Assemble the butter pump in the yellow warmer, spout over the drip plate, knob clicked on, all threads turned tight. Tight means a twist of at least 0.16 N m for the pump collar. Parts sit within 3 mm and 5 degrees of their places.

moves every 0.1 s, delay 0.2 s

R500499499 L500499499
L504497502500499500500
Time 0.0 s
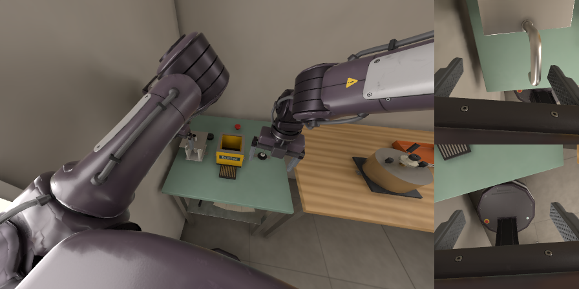C549 R544601316500600500594500466110e570490251 L458633364500600500594500466110e492526308

L509493508500498500500
R501500498 L516488516500495500500
L523484524500492500500
L526481528501491500500
R500499499 L526481528501491500500
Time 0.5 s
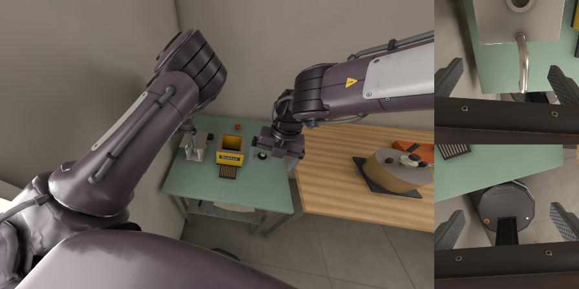C549 R544601316500600500594500466110e570490251 L463629370500600500596500471110e491525308

L522485522500492500500e489504509
L515489514500495500500e492506508
L508494507
hold
hold
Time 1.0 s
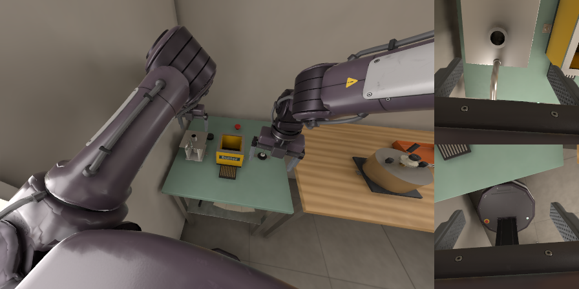C549 R544601316500600500594500466110e570490250 L474622382500600500599500484110e487525310

hold
hold
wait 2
L500498497
hold
hold
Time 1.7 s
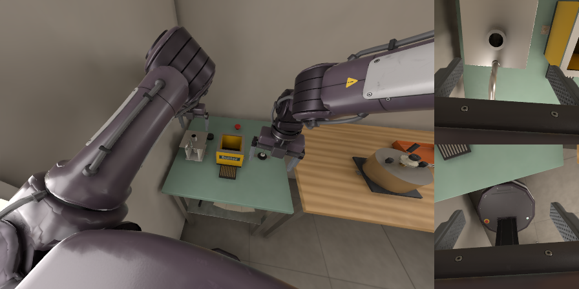C549 R544601316500600500594500466110e570490251 L474621382500600500599500484110e486525311

hold
L499506500500500500460
L497514502500500500460
L493521507500500500460e492521513
L489526510500500500460e489528516
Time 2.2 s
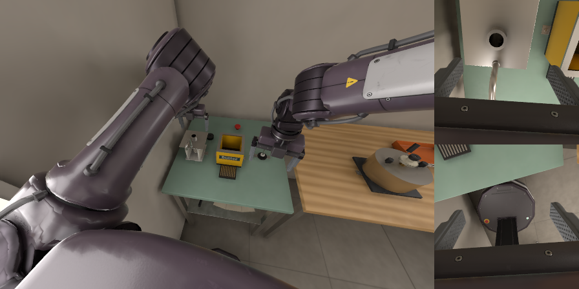C549 R544601316500600500594500466110e570490251 L474624383500600500599500484106e486527312

L491529507500500500471e492531514
L495529504e493527511
L499526500e496522507
L500521498
L501515498
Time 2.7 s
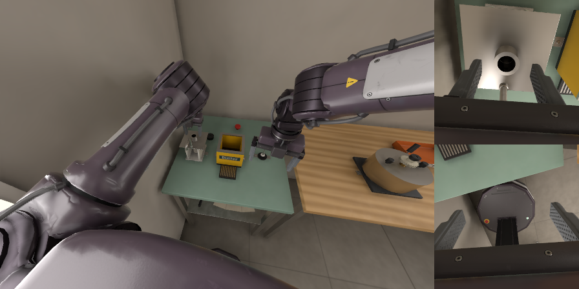C549 R544601316500600500594500466110e570490250 L470638387500600499599500484062e483538317

L500511498
hold
hold
L501499498
L501499498
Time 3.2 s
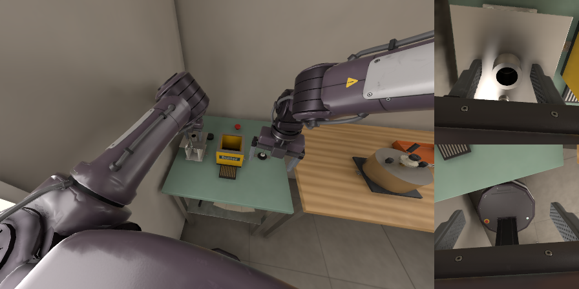C549 R544601316500600500594500466110e570490250 L470645387500600500599500484062e483544318

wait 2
L500499498500500500460
L500499498500500500460
L500499498500500500460
hold
L501499498500500500460
L501499499500500500460
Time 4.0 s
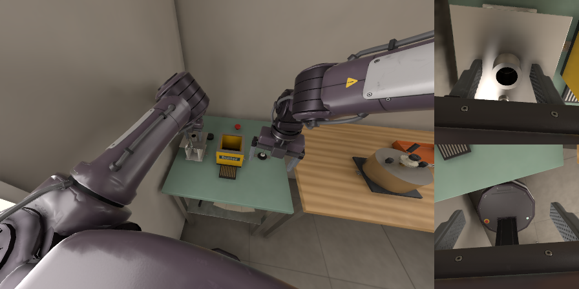C549 R544601316500600500594500466110e570490251 L470645387500600500599500484047e483544318

L501499499500500500464
hold
L500499498
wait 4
R500497498 L500497498
R500491498e500493503 L500490498e497493501
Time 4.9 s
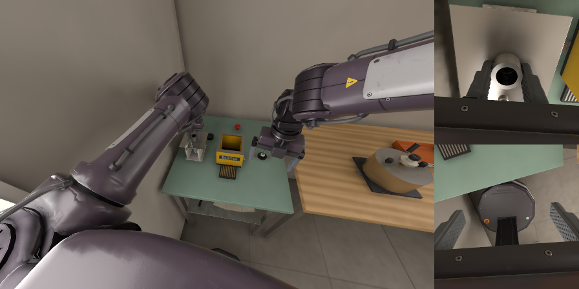C549 R544601316500600500594500466110e570490251 L470645387500600500599500484035e483544318

R501483498e500484504 L501481498e497484502
R501476498e499479503 L501473499e497478502
R501473497e499479501 L501470498e497477501
R500475498e499480502 L500471498e497478501
R500478498e500481503 L500474498e497480502
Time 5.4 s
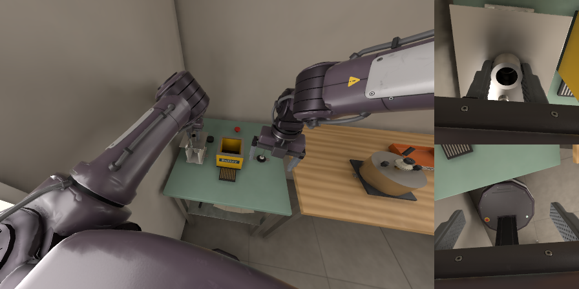C549 R544599315500600500594500466110e570489249 L470644387500600500599500484035e483543318

R501482499e500483505 L500480498e496484502
R501489499e500487507 L501488498e496489503
hold
hold
L500497498
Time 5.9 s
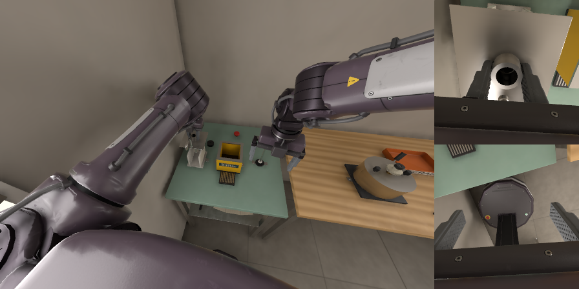C549 R544601316500600500594500466110e570490250 L470645387500600500599500484035e483544318

hold
hold
L501487498
L503477498
L515469496
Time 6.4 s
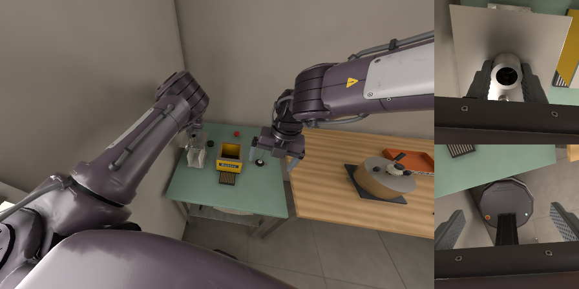C549 R544601315500600500594500466110e570490250 L470643386500600500599500484035e483542318

L528468493
L542472495500501500500
L550481497
L554488499
L554494498
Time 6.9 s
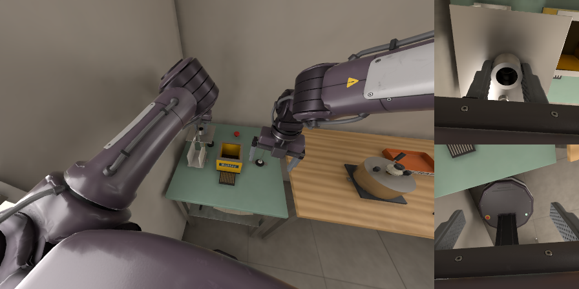C549 R544601316500600500594500466110e570490250 L487630386500600500599500483035e489536313

L554501495
L552506491
L545513488
L536521486
L520529484
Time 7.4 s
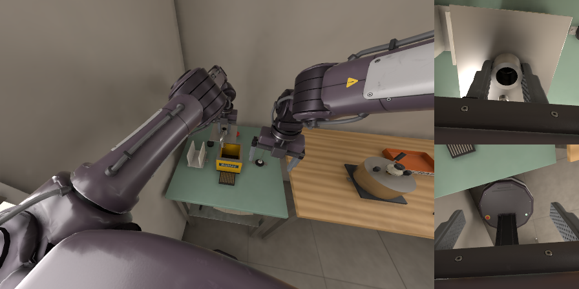C549 R544601315500600500594500466110e570490250 L513631384500600500599500483035e491540312

L506533484
L498528489
L498519494
L498508497
hold
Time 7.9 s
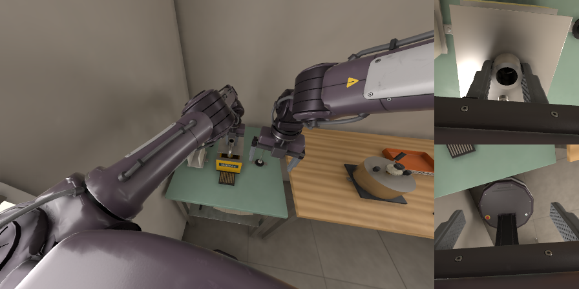C549 R544601316500600500594500466110e570490250 L521648378500600500599500483035e496550310

L499497498
hold
L499498497
L499504497
L499510497e493518505
L499514498e492523506
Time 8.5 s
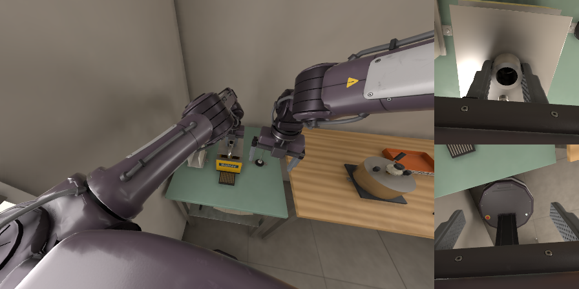C549 R544601316500600500594500466110e570490250 L521650378500600500599500483035e496551310

Re500500504 L499515497e491522506
L499512497e489517506
L499508496e490513505
L498507496500500500500e490513504
L499503497e490511505
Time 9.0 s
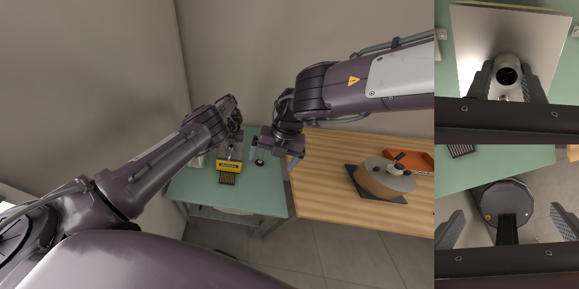C549 R544600316500600500594500466110e570489250 L521657378500600500599500483035e494558311

Le491510504
L499500497
hold
hold
L499497498
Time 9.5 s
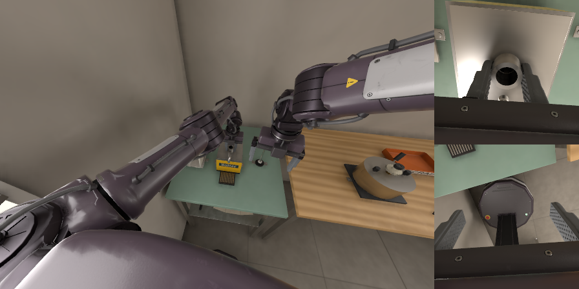C549 R544601316500600500594500466110e570490251 L521659379500600500599500483035e492563313

hold
hold
hold
L499497497500500500500
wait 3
L498497497500500500512
L498498497
hold
hold
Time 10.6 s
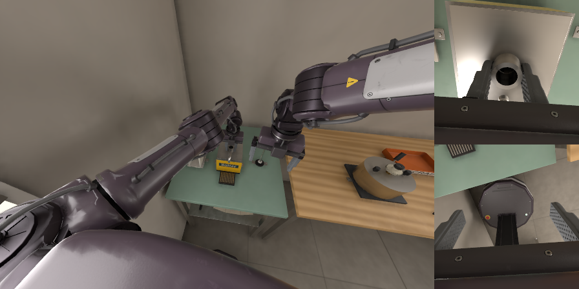C549 R544601316500600500594500466110e570490250 L521659378500600500599500484035e492563313

L499500496
hold
L499499497501501500500e501498500
Le503494499
L499494496
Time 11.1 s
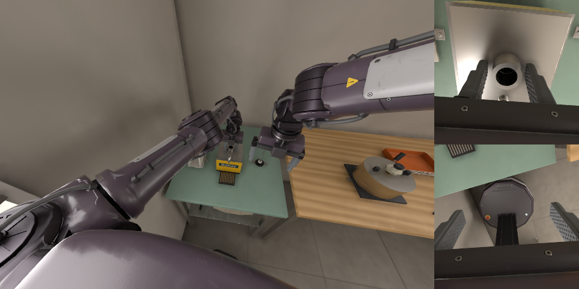C549 R544601316500600500594500466110e570490250 L521659379500600500599500484047e492562313

L498486496e503488499
L491477497500498500500
L480468500500496500500
L468466503500495500500e499472500
L458469504500494500500
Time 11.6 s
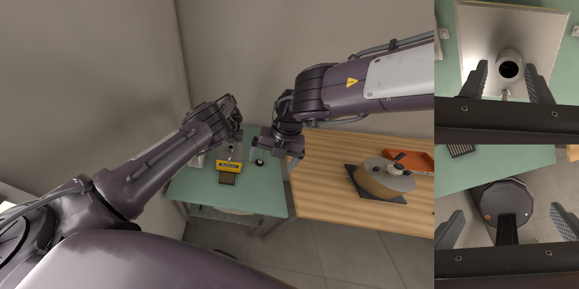C549 R544601316500600500594500466110e570490250 L518652379500600501599500485047e497552310

L452475505499493500500
L449480507499493500500
L450484508500493500500
L453487507500494500500
L462490505500496500500
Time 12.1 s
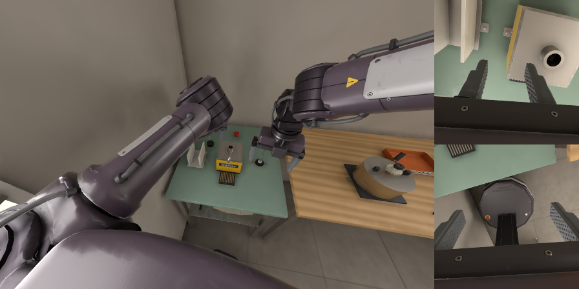C549 R544601316500600500594500466110e570490251 L494638383500600500600500497047e493541312

L473493503500498500500
L485496500500499501500
L494498499
hold
L500499498
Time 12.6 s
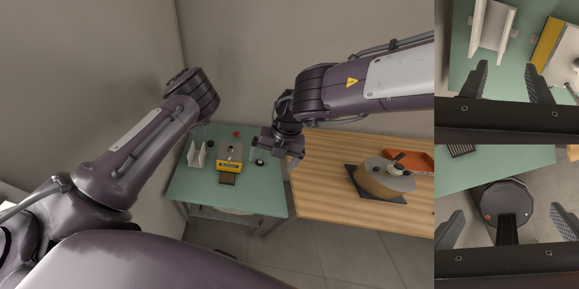C549 R544601316500600500594500466110e570490250 L479634386500600500600500503047e489540314

hold
B501500497
B504500489
B509499478
B514498466
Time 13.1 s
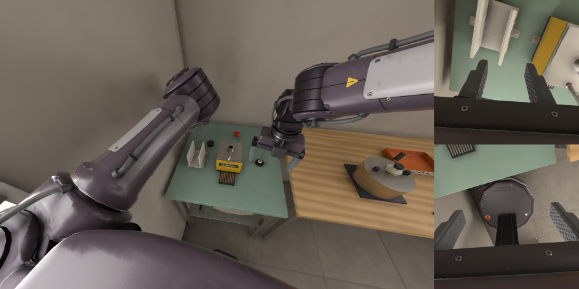C549 R544601316500600500594500466110e571490250 L479634386500600500600500503047e490540315

B518497455
B521497445
B524496438
B527495432
B528495427
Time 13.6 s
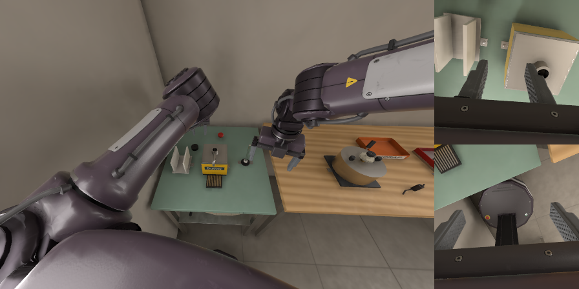C549 R545601316500600500594500466110e570490251 L479635386500600500600500503047e489540315

B529495424
B530495423
B530494424
B528494426
B526495431
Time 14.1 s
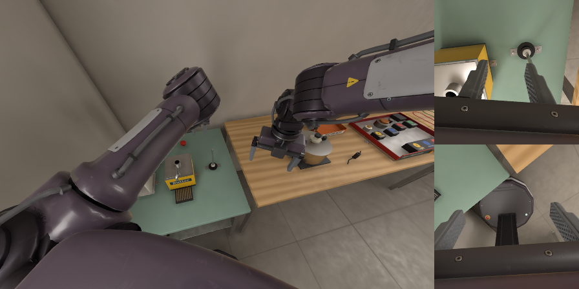C549 R544601316500600500594500466110e572490249 L479634385500600500600500503047e493540316

B524496437
B521497445
B518498455
B514498465
B509499476
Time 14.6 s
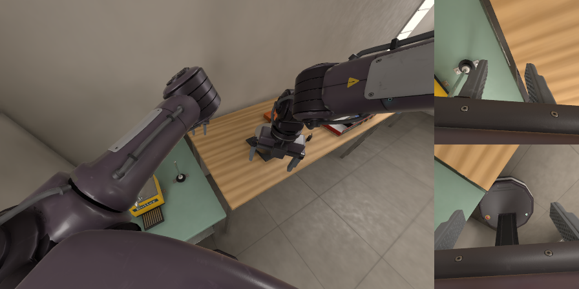C549 R544601315500600500594500466110e569490250 L478634385499600500600501503047e488540314

L499499498 B504500488
hold
hold
hold
hold
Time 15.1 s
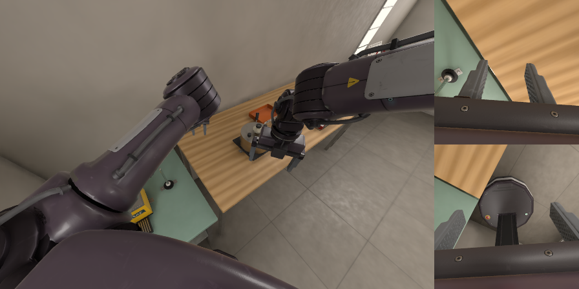C549 R544601315500600500594500466110e570490250 L478634385500600500600500503047e488540314

hold
hold
hold
hold
L499499496500500500497
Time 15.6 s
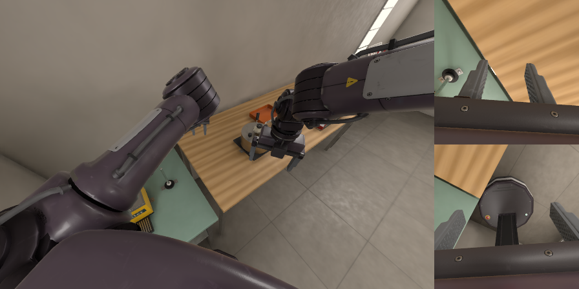C549 R544601316500600500594500466110e570490250 L479635386500600500600500503047e488540314

L493500492500498500500
L486501485499496500500
L478503476499493500500
L471504469498489500500
L467504465497485499500
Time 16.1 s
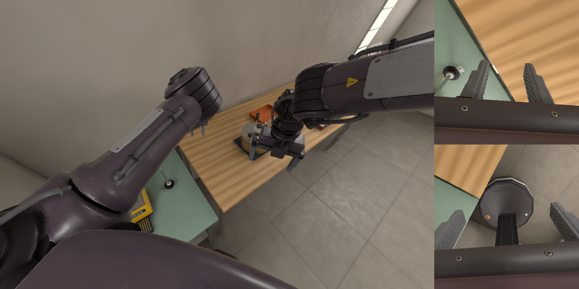C549 R544601316500600500594500466110e570490250 L474635381500600499600500507044e491539312

L465504462496483499500e498494500
L464505462496481499500e495494502
R500500499 L464505462496481499500e493497504
L464505462497481499500e492499505
L465504463497482499500e489499507
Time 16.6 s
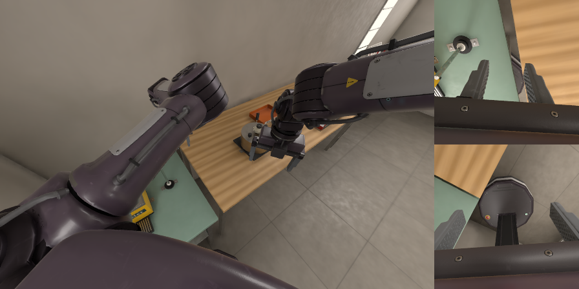C549 R544601316500600500594500466110e570490251 L458638365502600494594500534044e492536311

L467504465497485498500e486500509
L471504469498489499500e485501509
L478503477499493499500e489502507
L486501484499496500500
L494500491499498500500
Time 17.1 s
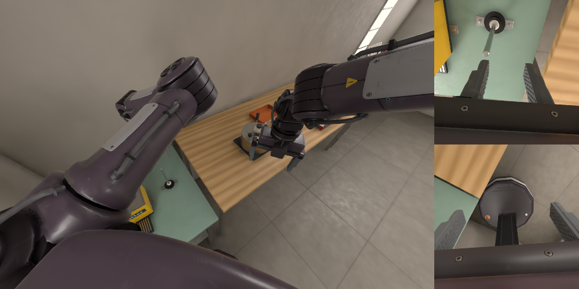C549 R544601316500600500594500466110e570490251 L438641345508599491579500561044e486536315

hold
hold
hold
L500509498
L499520497
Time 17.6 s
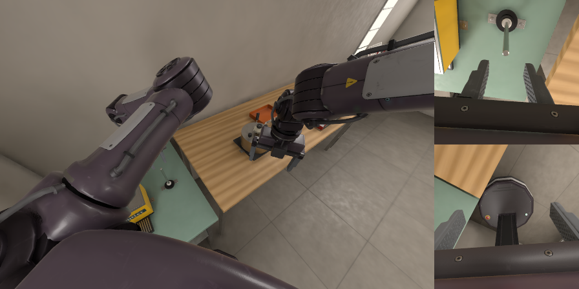C549 R544601316500600500594500466110e570490251 L435641342508599490577500563044e485536316

L499528497
L499531498
L500526498
L500516499
L501507499
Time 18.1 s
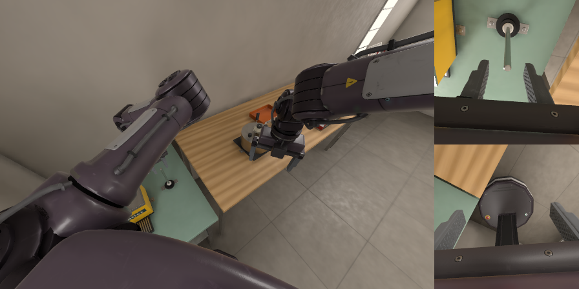C549 R544601316500600500594500466110e570490251 L435654341508599490578500563044e483545319

hold
L500499498
hold
L500499499500500500460
L501499499500500500460
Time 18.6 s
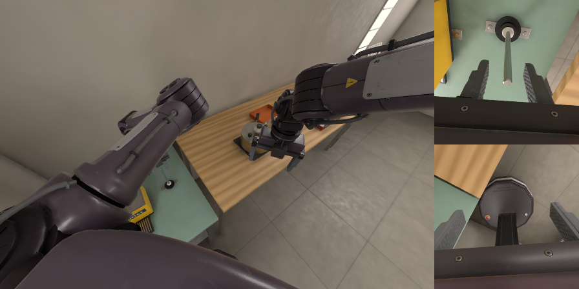C549 R544601316500600500594500466110e570490251 L435658342508599490578500563044e482547319

L501499499500500500460
hold
L500498498500500500460
L500498498500500500473
hold
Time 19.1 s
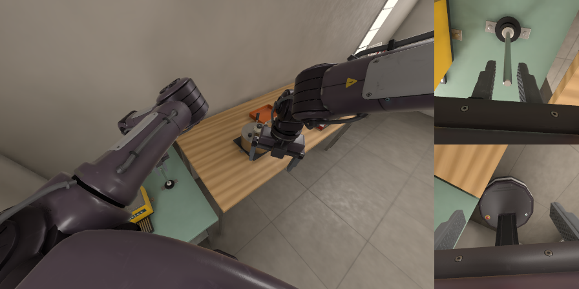C549 R544601316500600500594500466110e570490251 L435658342508599490578500563013e482547319

hold
L501498499
L501490499e501492499
L500480498e503485497
L497469495501498500500
L492461490500495500500
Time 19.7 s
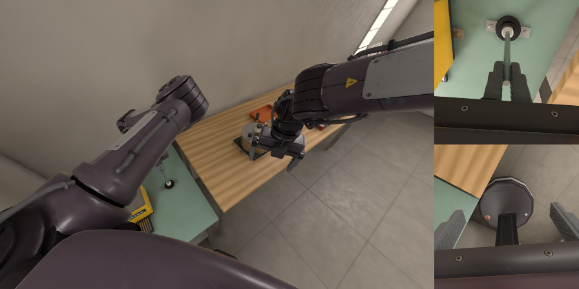C549 R544601316500600500594500466110e570490251 L435654341508599490578500563009e483543318

L485458484500492500500
L478460478500490500500e489470497
L474463475500488500500e483465497
L473465473500487500500e482471497
L472468471499487500500e483479498
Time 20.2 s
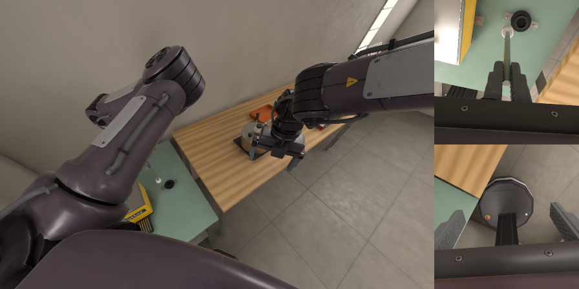C549 R544601316500600500594500466110e570490251 L425633333510599492567499575009e479528316

L471470471499487500500e481482499
L470471470500487501500e476473494
L470474469500488501500e474474493
L471480470500491500500e475485498
L474487474500493500500e477495502
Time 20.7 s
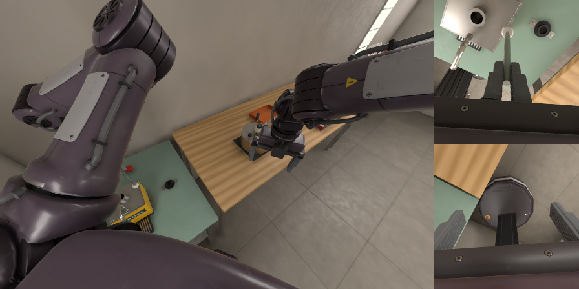C549 R545601316500600500594500466110e570490251 L411618319511599494548500588009e470517314

L483497482e484500503
L492506490499498500500
L497505496
L500501499
L501499498501500501500
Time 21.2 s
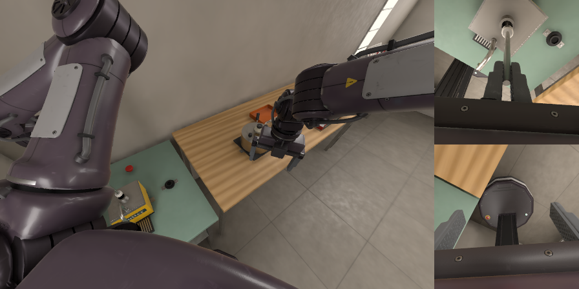C549 R545601316500600500594500466110e571490251 L401616310512599494540500592009e460514315

hold
hold
L499504498
L499510498
L499512498
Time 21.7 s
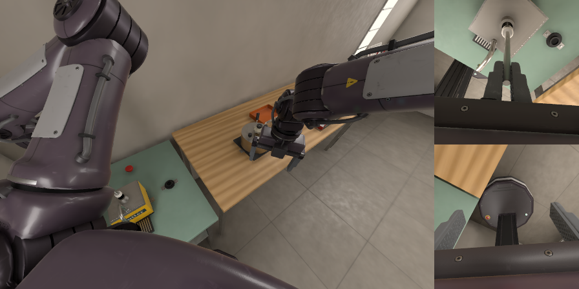C549 R545601316500600500594500466110e570490251 L400616310511599495540500592009e459514315

L500512499
L501516498
L501521498
L500530499
L500537499
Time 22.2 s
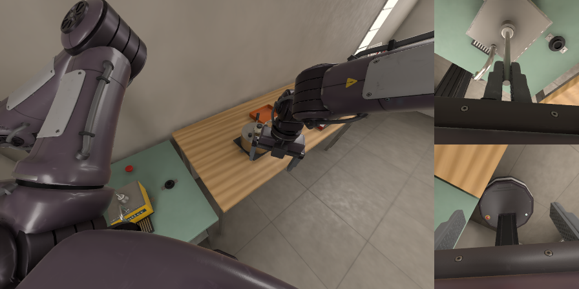C549 R545601316500600500594500466110e570490251 L400626309512599495540500592009e456520319

L500541498e485522509
L500540498
L501532498
L501523498
L501515499
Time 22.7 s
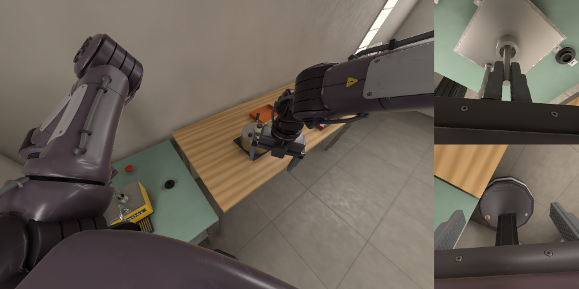C549 R545601316500600500594500466110e571490251 L400647309512599495540500592009e449532323

L500509499
L500504499
hold
hold
L500499499
hold
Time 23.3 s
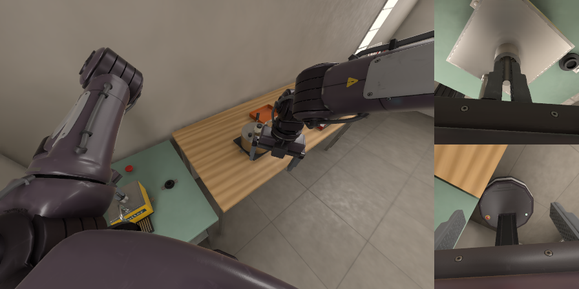C549 R545601316500600500594500466110e570490251 L400652309512599495540500592009e447535324

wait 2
L501499498500500500540
L501499498500500500540
L500499499500500500540
L500499499500500500540
L501499499501500500540
L501499499501500501540
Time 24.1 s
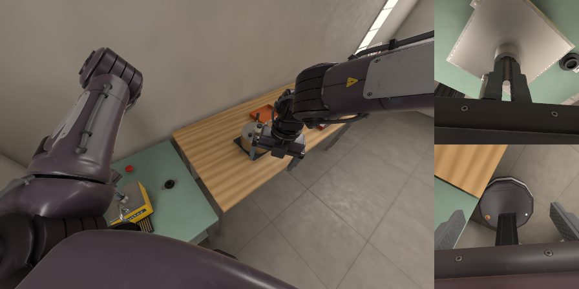C549 R545601316500600500594500466110e571490251 L400652309512599495540500592011e447535324

L501499498500500501540
L501499498500500500526
hold
hold
hold
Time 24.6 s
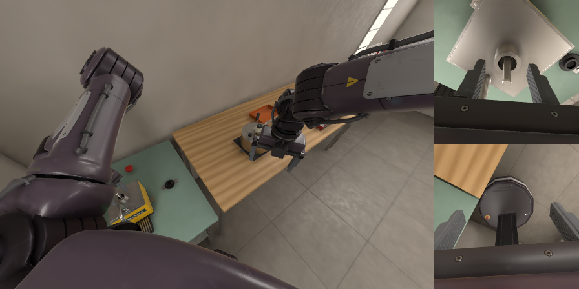C549 R545601316500600500594500466110e571490251 L400652309512599495540500592067e447535324

hold
L501496499
L501488498
L498482498500498500500
L491482500500494500500
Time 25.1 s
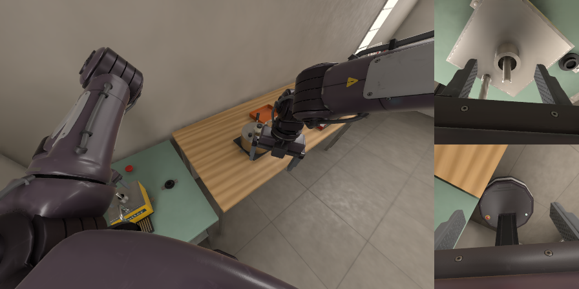C549 R545601316500600500594500466110e571490251 L400651309512599495540500592074e447535324

L481488502500487501500
L468498505500478502500
L460507506500470502500e460500494
L460512506500466502500
L463514505500464503500
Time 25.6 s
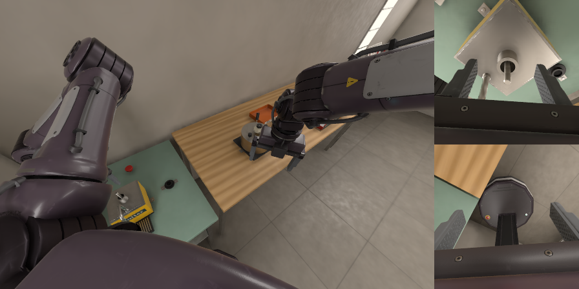C549 R545601316500600500594500466110e570490251 L389646311511599498515501599074e436531322

L466515504500464503500
L470516504500464503500
L471518504499464503500e469506488
L471520503499464503500
L471522503499464502500
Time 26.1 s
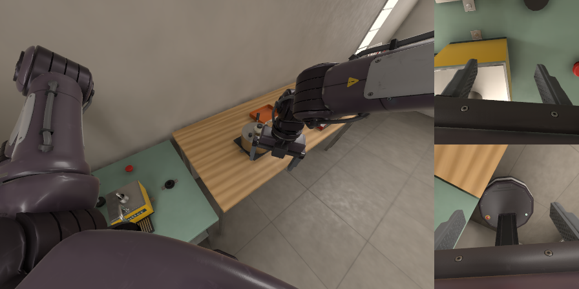C549 R545601316500600500594500466110e571490251 L370655314506600503449501586074e418534317

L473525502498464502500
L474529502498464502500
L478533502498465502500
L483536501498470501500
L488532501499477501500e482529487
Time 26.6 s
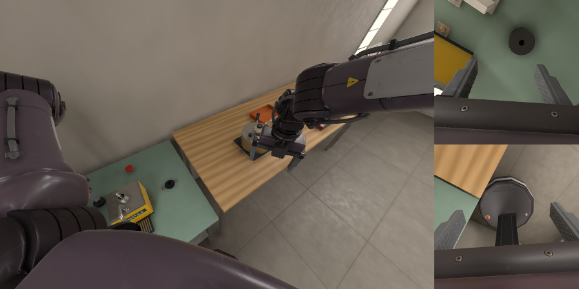C549 R545601316500600500594500466110e571490251 L355670317501600501406501534074e402543308

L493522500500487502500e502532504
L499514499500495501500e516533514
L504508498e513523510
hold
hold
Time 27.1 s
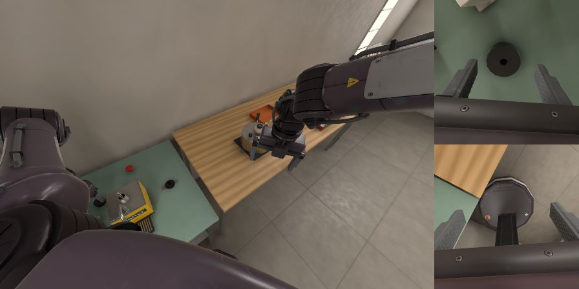C549 R545601316500600500594500466110e571490251 L350684317500600499400500505074e403558309

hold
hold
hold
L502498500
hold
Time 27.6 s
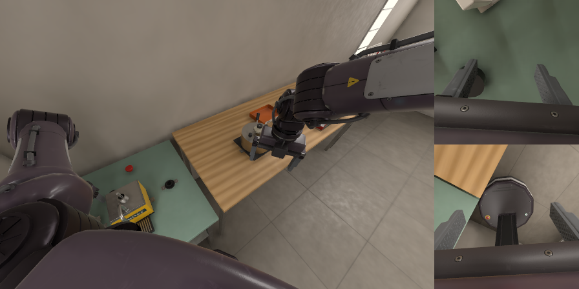C549 R545601316500600500594500466110e571490251 L350684317500600500400500505074e402559309

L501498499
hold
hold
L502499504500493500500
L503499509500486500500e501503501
